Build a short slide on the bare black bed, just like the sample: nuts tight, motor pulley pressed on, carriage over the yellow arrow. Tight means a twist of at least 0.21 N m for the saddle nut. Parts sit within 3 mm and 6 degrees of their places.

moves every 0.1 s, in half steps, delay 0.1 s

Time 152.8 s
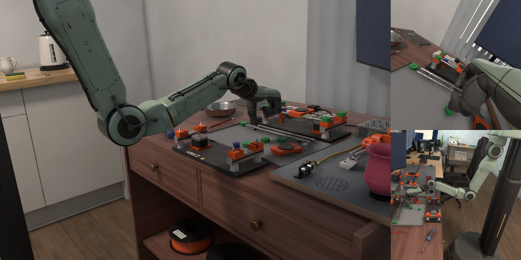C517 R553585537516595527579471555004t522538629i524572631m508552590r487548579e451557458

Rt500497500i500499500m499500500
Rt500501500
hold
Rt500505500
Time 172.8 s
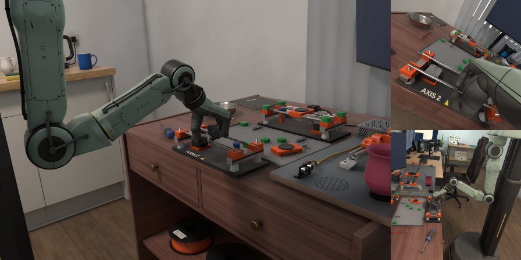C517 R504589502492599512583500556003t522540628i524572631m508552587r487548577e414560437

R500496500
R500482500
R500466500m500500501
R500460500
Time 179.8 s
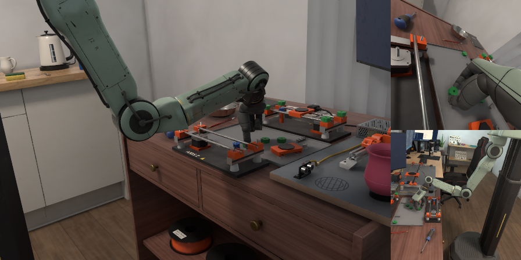C517 R536598524500600500516500599011t519533649i521576650m508552581r487549572e459555458

R500458500m500500497r500501497
R497444501500498500500
R492440502m500501498r500501498
R467446502500496500500
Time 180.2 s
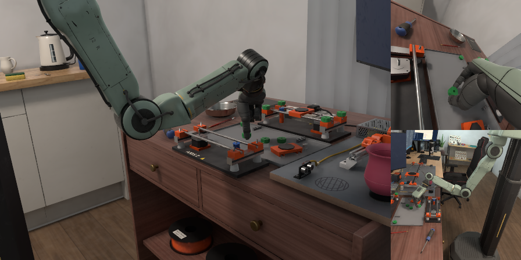C517 R536588524500600500515500599011t519533649i521576650m508552577r487550569e461554459

R437458503499494502500
R416472503499490502500m500501499r500501499
R407482505500488500500
R405486505499490502500
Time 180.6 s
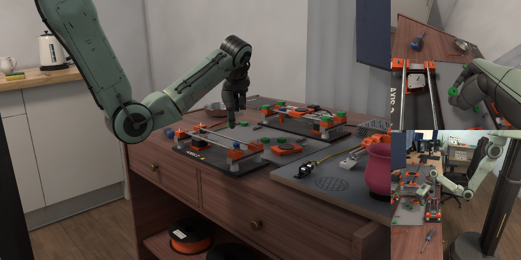C517 R521579525501600500510500600012t519533649i521576650m508553576r487551567e455556458

R405488505499490502500
R405488505501488503500
R403488504501488503500
R406486504501490503500
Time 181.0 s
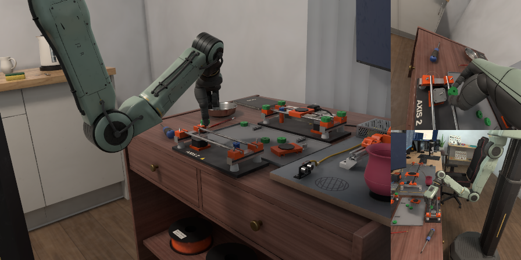C517 R501576526501600500501500600012t519533649i521576650m508554575r487552567e443559454

R410488504499490502500
R433500503499492502500
R456512501501494503500
R479510503
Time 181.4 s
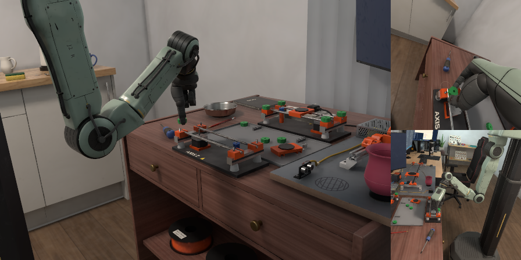C517 R484575526501600500495500600012t519533649i521576650m508554575r487552567e434561449

R494504501
hold
hold
hold
R500504500
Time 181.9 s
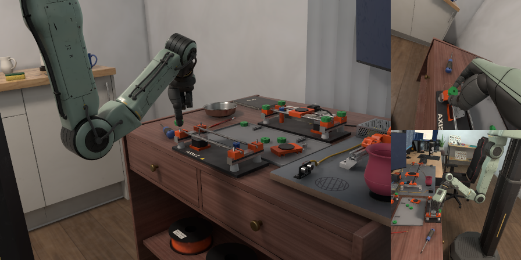C517 R482576527500600500494500600012t519533649i521576650m508554575r487552567e432561448

R502510501
R502512501
R500510500
R500510500
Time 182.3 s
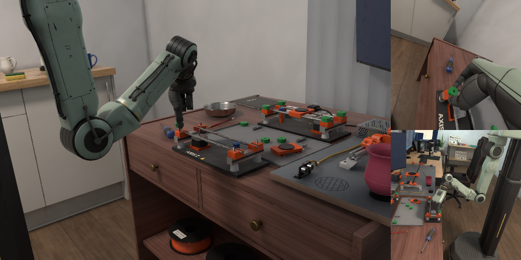C517 R482578527500600500494500600012t519533649i521576650m508554575r487552567e432561448

R500510500
R500510500
R500510500
R500508500
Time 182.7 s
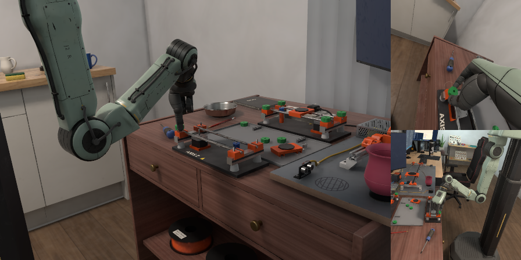C517 R482580527500600500494500600012t519533649i521576650m508554575r487552567e431561447

hold
hold
R498500499t502508498i501493498
R499498497t500501500i500499500
R517498500t500499500i500501500
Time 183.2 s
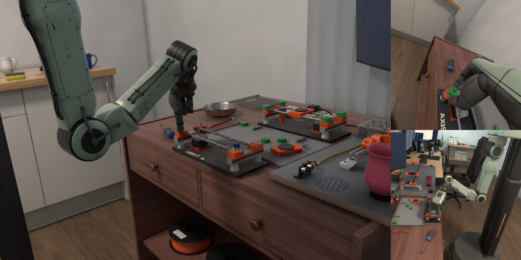C517 R482581527500600500494500600012t519533649i521576650m508554575r487552567e430561446

R534498504
R528498516t500499500
R502500526t500497500i500504500m500499503r500499504
R459500518t500495500i499506500m500499505r500497507
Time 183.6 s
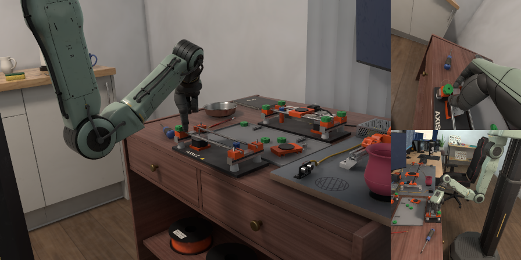C517 R487580528500600500494500600014t519532649i521577650m508554575r487552567e434561449

R431498499t500497500m500498509r500497509
R444500472t507502500i499503500m500499509r500498508
R484500456t509509500m500500506
R537500467t503503500m500502504r500500503
